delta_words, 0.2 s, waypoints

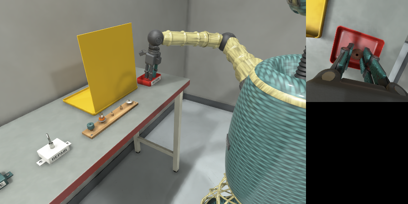R -32 457 1068, -16 98 14, 55 -3 84, 29. Base. Camera 502, -2 52 85, 100 4 0

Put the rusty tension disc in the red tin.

R down 13 near 1 tipaway 0 open 10 B500500500
